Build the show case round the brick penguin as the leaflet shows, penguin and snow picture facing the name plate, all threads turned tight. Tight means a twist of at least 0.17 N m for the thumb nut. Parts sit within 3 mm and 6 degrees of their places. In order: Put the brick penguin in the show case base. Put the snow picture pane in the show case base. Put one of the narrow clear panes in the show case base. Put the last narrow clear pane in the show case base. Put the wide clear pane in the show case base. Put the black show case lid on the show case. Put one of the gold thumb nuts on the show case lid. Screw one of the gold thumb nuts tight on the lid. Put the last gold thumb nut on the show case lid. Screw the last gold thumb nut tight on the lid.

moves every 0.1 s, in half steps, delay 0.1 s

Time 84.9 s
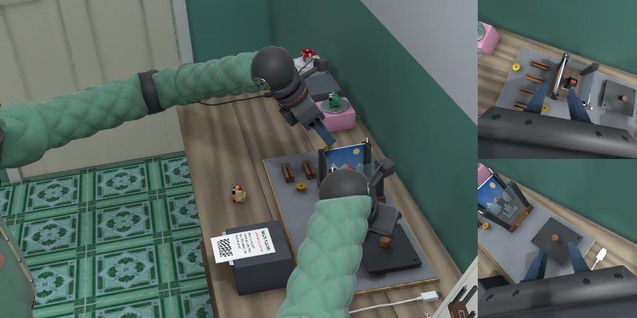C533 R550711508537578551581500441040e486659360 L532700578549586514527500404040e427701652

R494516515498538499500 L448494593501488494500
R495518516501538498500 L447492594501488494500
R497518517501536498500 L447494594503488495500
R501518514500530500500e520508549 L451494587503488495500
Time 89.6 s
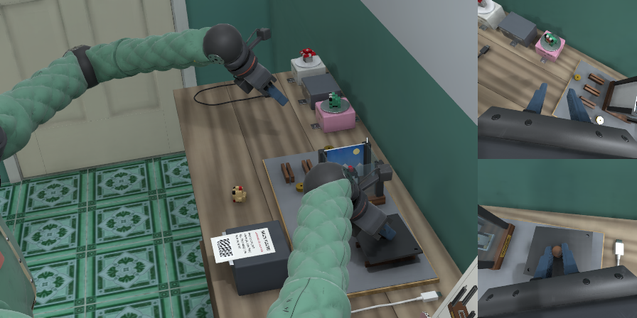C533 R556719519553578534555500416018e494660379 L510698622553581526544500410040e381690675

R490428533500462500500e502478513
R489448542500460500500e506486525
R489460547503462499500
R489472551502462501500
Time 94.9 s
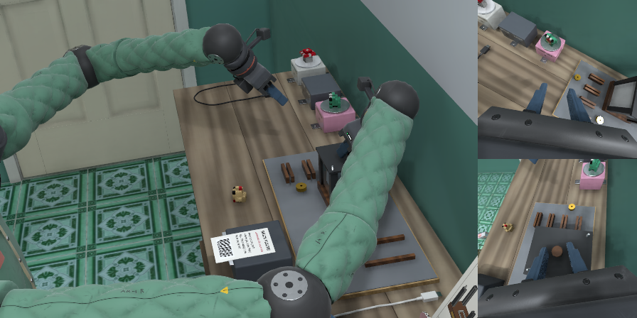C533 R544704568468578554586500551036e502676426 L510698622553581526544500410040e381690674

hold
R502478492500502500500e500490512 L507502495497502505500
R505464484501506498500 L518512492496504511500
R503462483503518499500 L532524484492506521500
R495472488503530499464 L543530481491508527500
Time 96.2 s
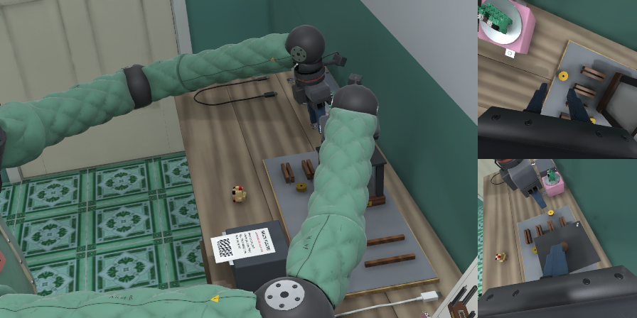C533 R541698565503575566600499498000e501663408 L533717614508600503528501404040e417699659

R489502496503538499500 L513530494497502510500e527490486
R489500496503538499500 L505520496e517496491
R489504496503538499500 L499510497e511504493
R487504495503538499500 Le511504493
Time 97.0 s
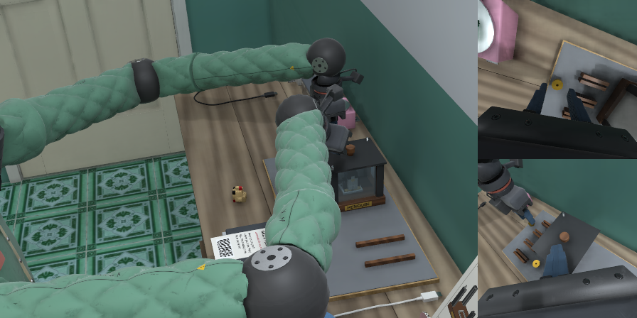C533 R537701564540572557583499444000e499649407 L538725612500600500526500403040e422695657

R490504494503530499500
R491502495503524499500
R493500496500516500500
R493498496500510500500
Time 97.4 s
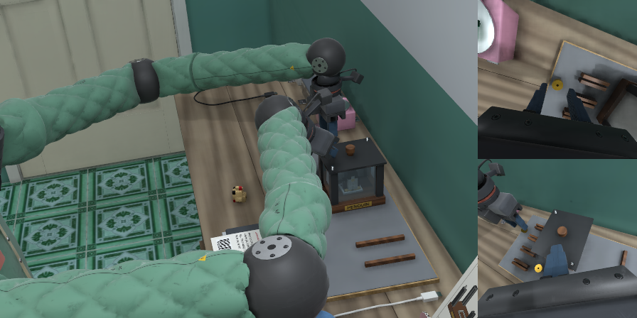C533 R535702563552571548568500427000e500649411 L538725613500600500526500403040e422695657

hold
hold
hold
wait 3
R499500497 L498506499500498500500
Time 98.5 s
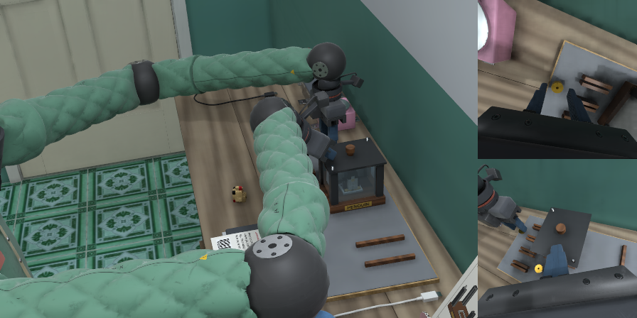C533 R534703563554571546565500424000e500649412 L538729612500600500528500404040e421696657

R497504498 L498514499
hold
hold
L499496497500500500478
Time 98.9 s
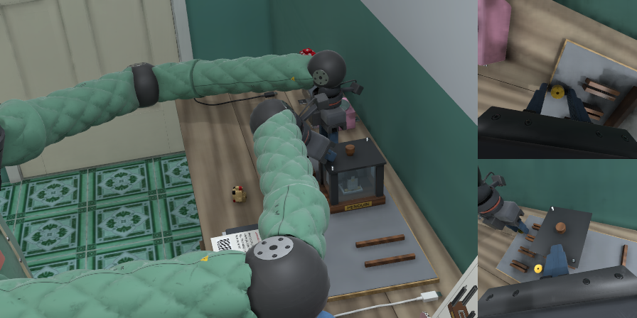C533 R534704563554570546565500424000e500650412 L538733613500600500528500404040e421698657

hold
hold
hold
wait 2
L498478499
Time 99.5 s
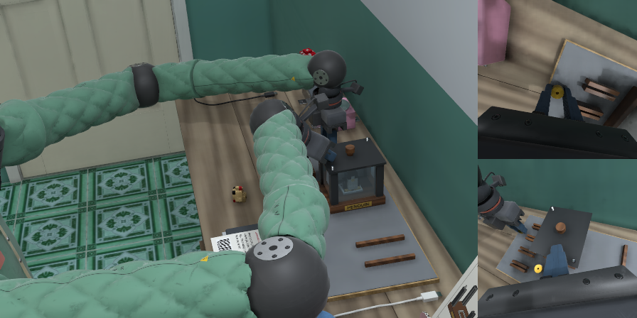C533 R534704563554570546565500424000e500650412 L538733612500600500528500404022e421698657

L498456496
L498432487500508500500
L497418477502520501500
L497428470502530501500e525472489
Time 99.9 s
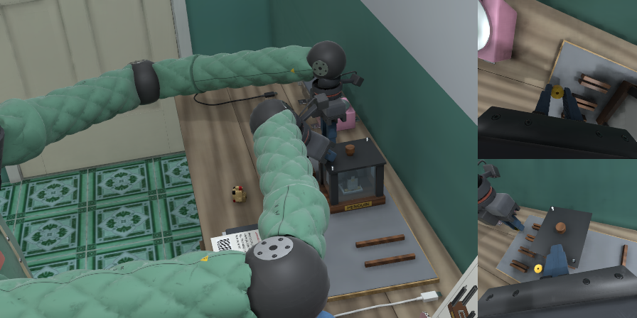C533 R534704563554570546565500424000e500650412 L538725612500600500526500403022e422695656

L498448464500534500500e523458493
L498464464500536500500e521466492
L498472464500538500500
L499478462500538500500
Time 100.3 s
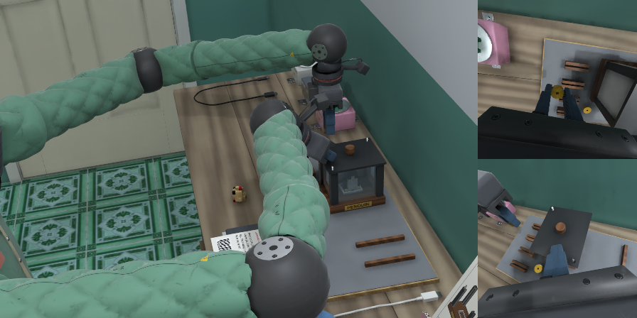C533 R534704563554570546565500424000e500650412 L537713605500600501502501400022e425687656

L503480463498538499500e524482486
L507480465498538499500e523466488
L510478467500536500500
L516478465500536500500
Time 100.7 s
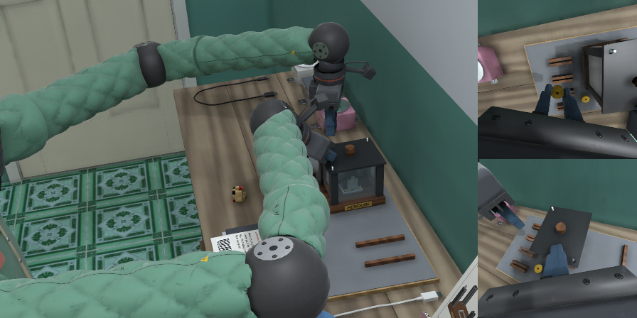C533 R534704563554570546565500424000e500650412 L538710597500600500473500404022e429682654

L520480465500538500500
L523478469500538500500
L526478467500538500500
L531480467500536500500
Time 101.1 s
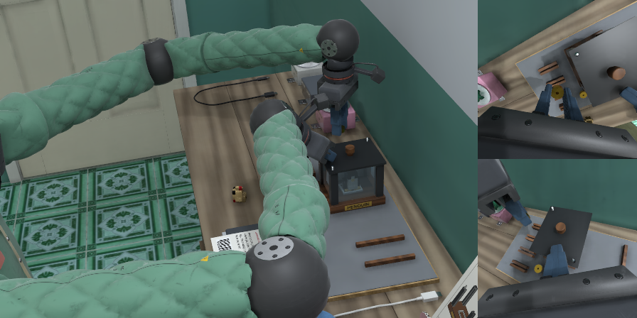C533 R534704563554570546565500424000e500650412 L543706590500600500447500415022e435679650

L533480468500536500500e540476468
L533480471501538498500e540464468
L533478471501536498500e538472467
L530484473500532500500
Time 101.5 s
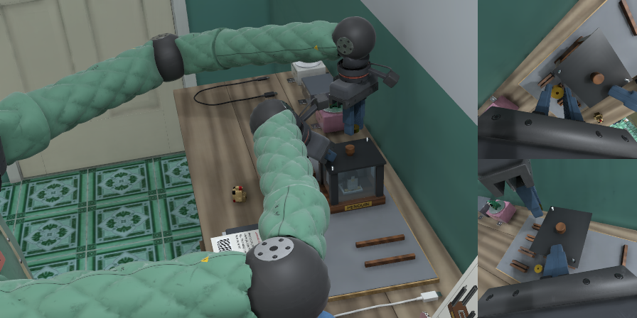C533 R534704563554570546565500424000e500650412 L550702584500600500425500434022e442674644

L525488477500526500500
L515500486501516498500
L504510493
L499508497500502500500
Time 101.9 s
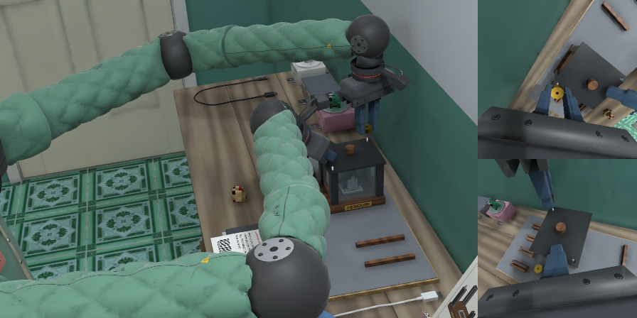C533 R534704563554570546565500424000e500650412 L555701580500600500414500449022e447671639

hold
hold
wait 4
L498498496
L498500496
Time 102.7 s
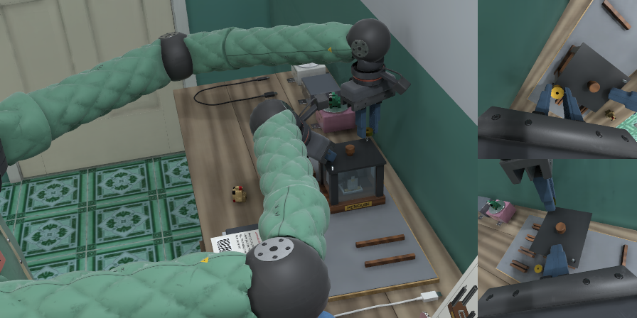C533 R534704563554570546565500424000e500650412 L556702579500600500413500450022e447672639

L498502496
L499502497
L498502499
L498502499
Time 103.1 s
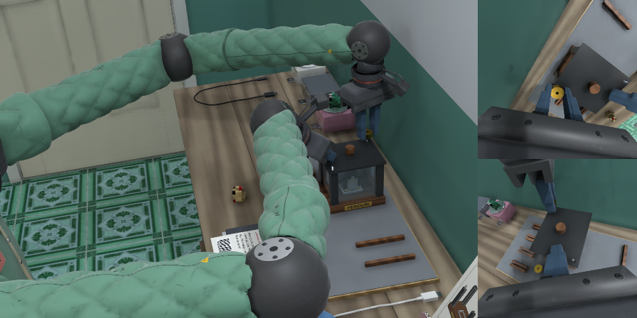C533 R534704563554570546565500424000e500650412 L556703579500600500414500450022e447672639

L497502498
L498502496
hold
L499498497
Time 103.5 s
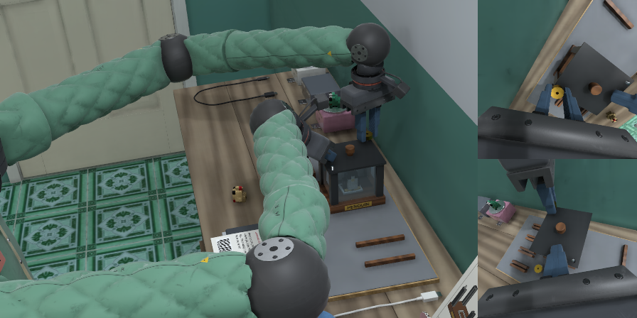C533 R534704563554570546565500424000e500650412 L555704579500600500414500450022e447673639

hold
hold
L499500497500546500500
L499500497500592500500
L499500497500610500500
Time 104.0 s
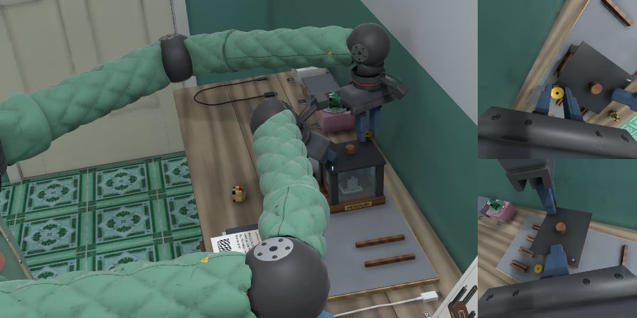C533 R534704563554570546565500424000e500650412 L555704579500600500408500461022e447673639

L499500497499610502500
L499500497499610502500
L499498497500612500500
L499498497498610499500
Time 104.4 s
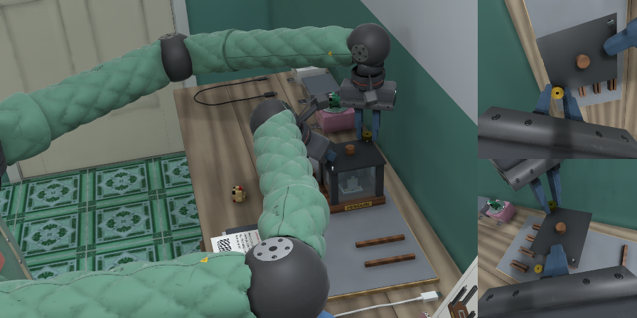C533 R534704563554570546565500424000e500650412 L555705579499600500409499542022e447672639

L499498497498610499500
L499498497500610500500
L499498497500612500500
L499498497498612499500
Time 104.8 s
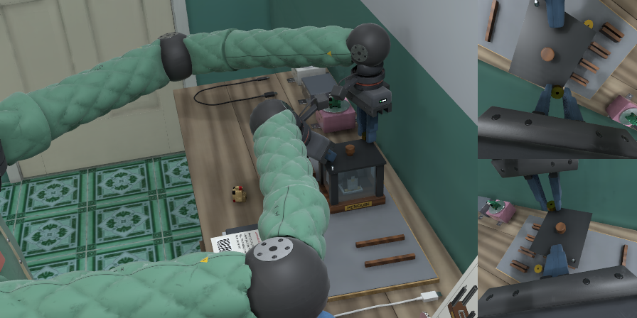C533 R534704563554570546565500424000e500650412 L555705579499600500469499595022e447672639

L499498497500604500500
L500498496500564500500
L500498496
L500498496500504500500
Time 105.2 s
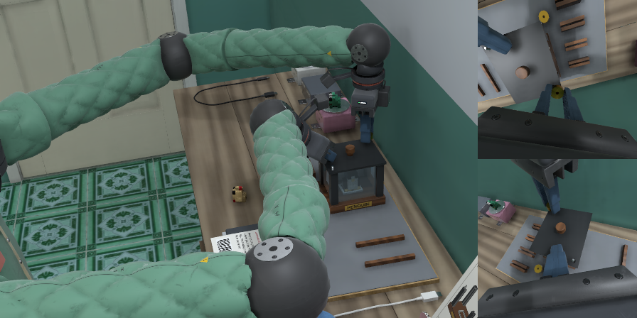C533 R534704563554570546565500424000e500650412 L555705579499600500536500593022e447672639

hold
hold
L499498497500500500510
hold
hold
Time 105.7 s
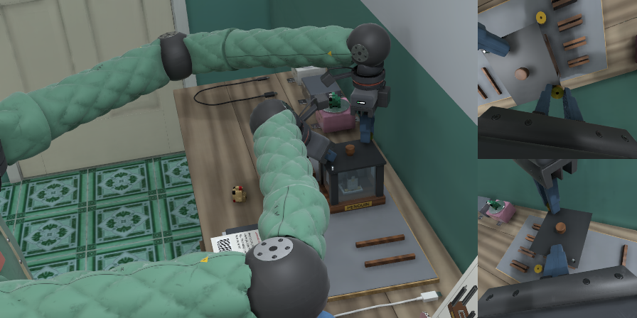C533 R534704563554570546565500424000e500650412 L555705579499600501538500592022e447672639

hold
hold
hold
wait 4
L498496499500456500500e507504492
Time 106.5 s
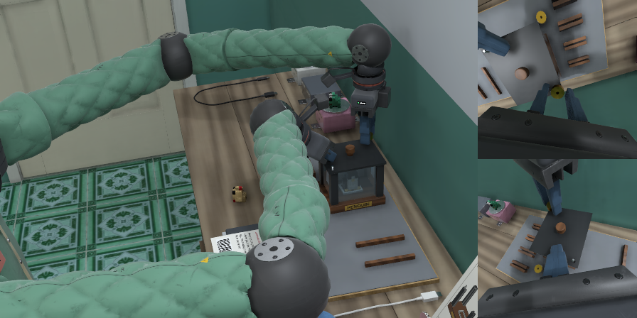C533 R534704563554570546565500424000e500650412 L556705579499600500538500592032e447672639

L498496499500412500500
L497496498501398498500
L498498496501394498500
L499496497500396500500
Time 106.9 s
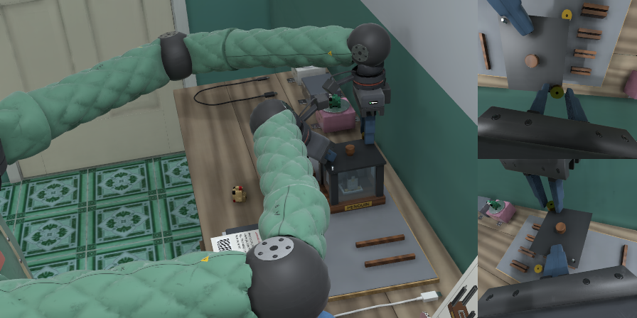C533 R534704563554570546565500424000e500650412 L555705579499600500487500599032e447672640

L498496499500398500500
L497496498500396500500
L497496498500398500500e510500492
L499494497500394500500
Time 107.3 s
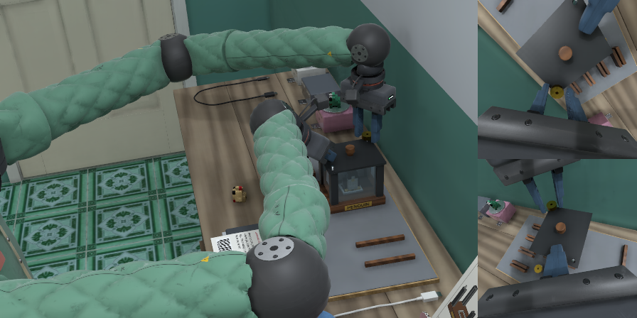C533 R534704563554570546565500424000e500650412 L555705579499600500421499562032e447673640

L499494497501394498500
L498496496503396499500
L498496499502404501500
L498496499500438500500
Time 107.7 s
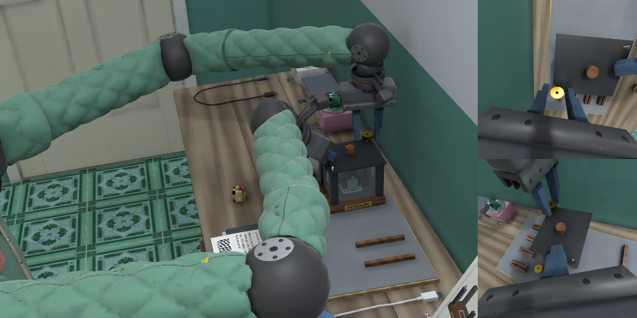C533 R534704563554570546565500424000e500650412 L555705579500600500401500488032e447672640

hold
hold
L498496496500500500485
hold
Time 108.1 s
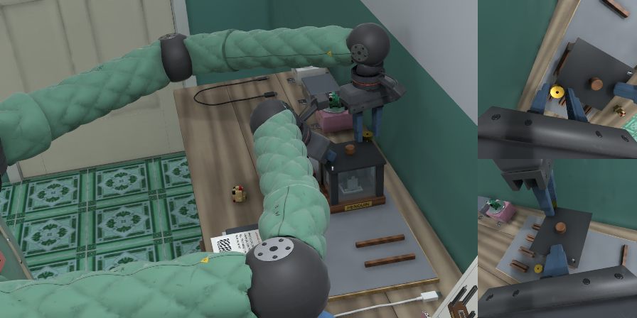C533 R534704563554570546565500424000e500650412 L555705580499600500408499461032e447673640

hold
hold
hold
hold
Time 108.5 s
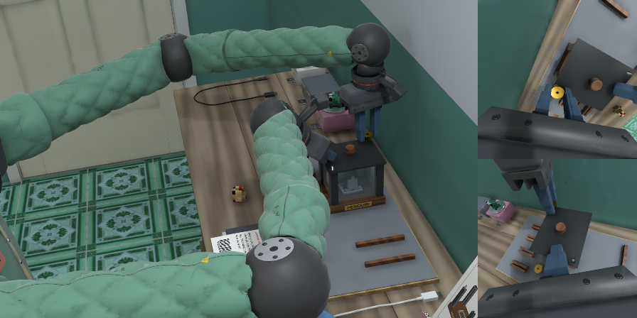C533 R534704563554570546565500424000e500650412 L555705579499600500408499461022e447673639

L497496498500508500500
L498496499500544500500
L498496499500582500500
L497496498500600500500
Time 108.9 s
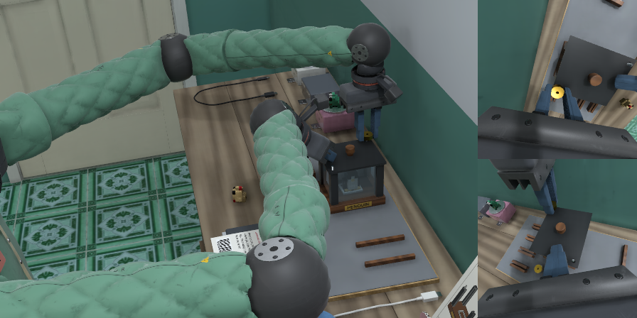C533 R534704563554570546565500424000e500650412 L555705579499600500402499482022e447673639

L497496498500604500500
L497498498500604500500
L497498498499606502500
R499500497 L497498498499602502500
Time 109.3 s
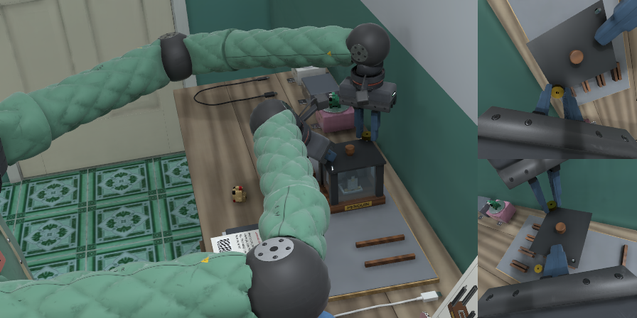C533 R534704563554570546565500424000e500650412 L555704579500600501418499557022e447672640

L497498498499604502500
L497498498499606502500
L497498498499606502500
L497498498500604500500
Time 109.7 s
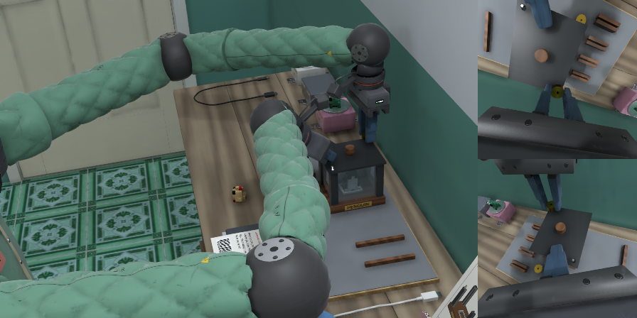C533 R534704563554570546565500424000e500650412 L555705579499600500482500598022e447672640

L497498498500596500500
L497498498499560502500
hold
L497498498500504500500
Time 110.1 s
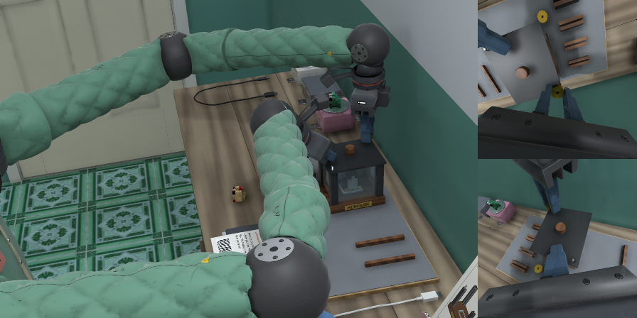C533 R534704563554570546565500424000e500650412 L555705579499600500537500593022e446672640

hold
hold
L497498498500498500511
hold
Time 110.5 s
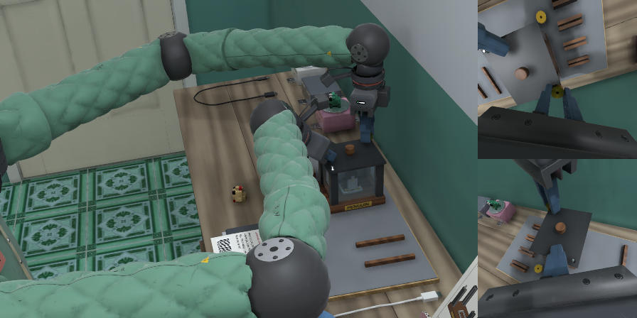C533 R534704563554570546565500424000e500650412 L555705579500600500538500592022e446672640

hold
hold
hold
L499496497
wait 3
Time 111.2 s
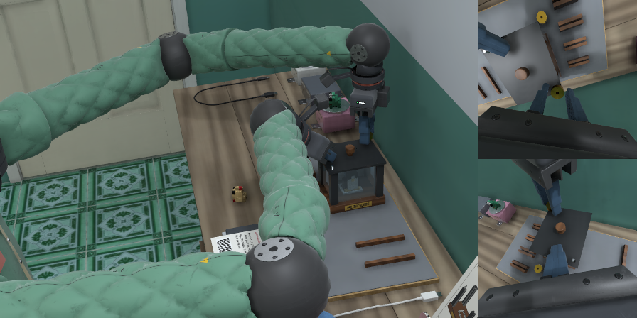C533 R534704563554570546565500424000e500650412 L555705579500600500537500593033e446672640

L498496499500456500500e510498492
L498496499500412500500
L499496497500396500500
L499496497500400500500
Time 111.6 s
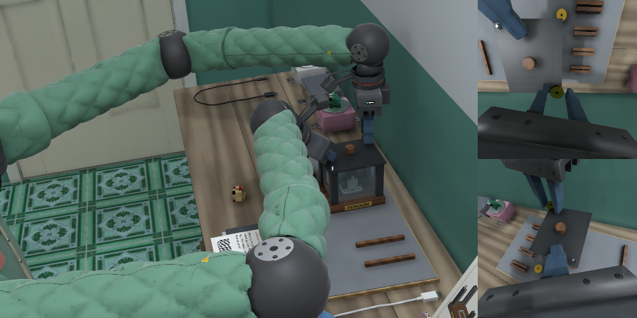C533 R534704563554570546565500424000e500650412 L555705580500600500496500600033e446671640

L499496497500398500500
L497496498502394501500
L497496498502396501500
L499496497501396498500
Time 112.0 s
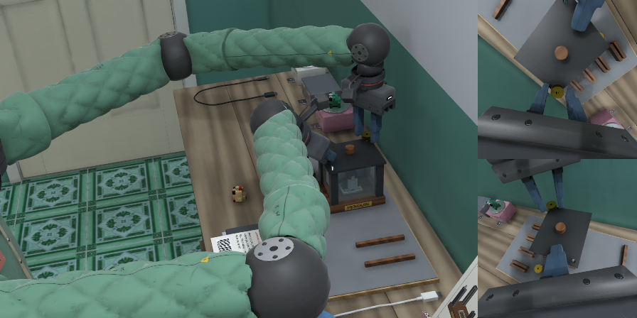C533 R534704563554570546565500424000e500650412 L555705579499600500427499568033e447672640

L499498497501396498500
L497496498500396500500
L497496498500394500500
L498496499500404500500
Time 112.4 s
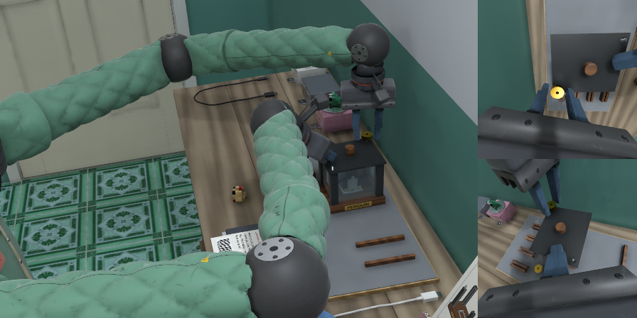C533 R534704563554570546565500424000e500650412 L555705579499600500400499497033e447673639

L499496497500440500500
L499496497500478500500
hold
L497496498501500498484
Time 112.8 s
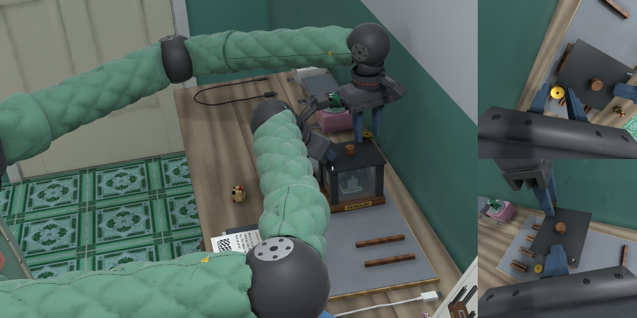C533 R534704563554570546565500424000e500650412 L555705579499600500408499461033e447674639

hold
hold
hold
hold
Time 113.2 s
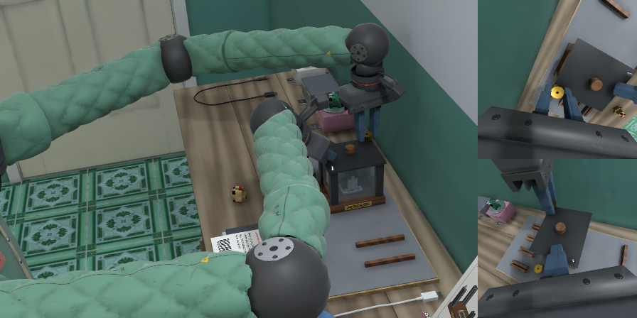C533 R534704563554570546565500424000e500650412 L555705580500600500408500461022e446674640

hold
L499496497502508501500
L499496497500544500500
L499496497500582500500
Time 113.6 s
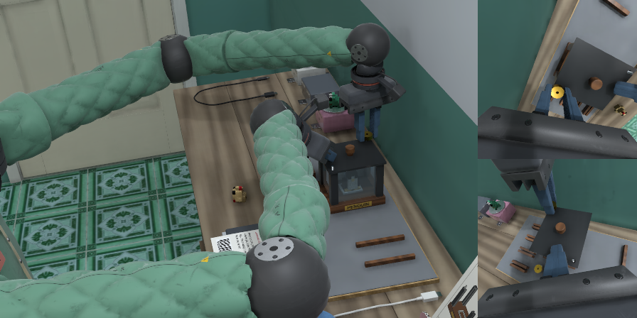C533 R534704563554570546565500424000e500650412 L555705580499600500406500466022e447673639

L499496497500602500500
L498496496500602500500
L498496496499604502500
L498496496499604502500
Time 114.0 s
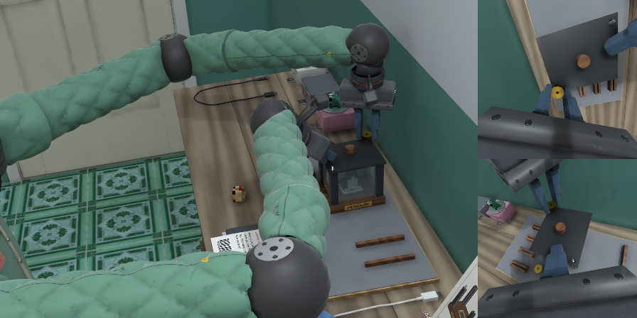C533 R534704563554570546565500424000e500650412 L555705580500600500408500540022e447673640

L498496496500604500500
L497496498500606500500e506496494
L497496498499602502500
L497496498499602502500
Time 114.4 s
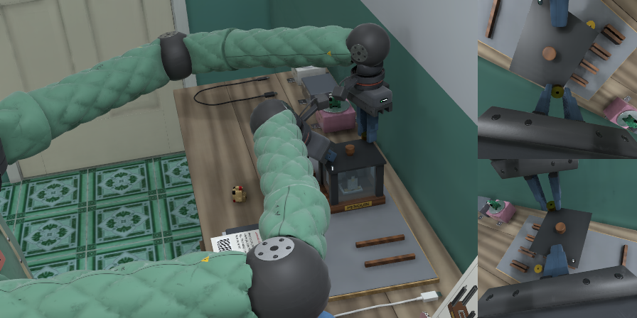C533 R534704563554570546565500424000e500650412 L555705579500600500455500590022e446672640

L498496496500604500500
L498496496500598500500
L499496497499562502500
hold
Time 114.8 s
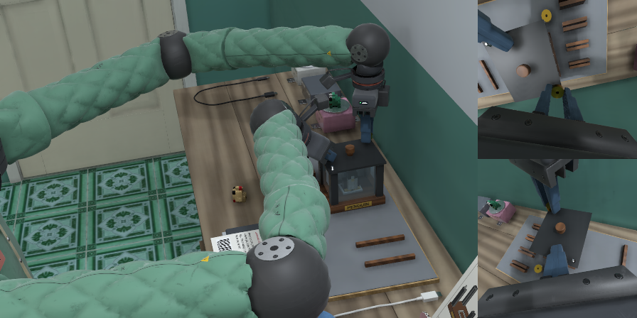C533 R534704563554570546565500424000e500650412 L555705579500600500535500594022e446671640

hold
hold
L498496499500500500511
hold
hold
